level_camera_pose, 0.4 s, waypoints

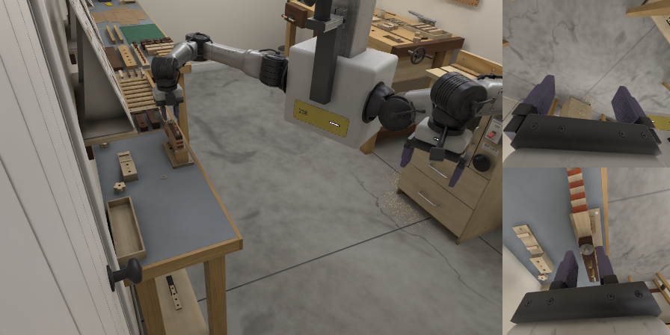R -277 636 1193, 0 100 0, 91 0 40, 32. L 402 468 654, 0 100 0, -76 0 65, 94. Base. Camera 784, 1 59 81, 100 -2 0
R431659548500600500591500540032 L600617414500600500424500565094 B500500500

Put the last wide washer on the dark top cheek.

R430653536500600500591500540032
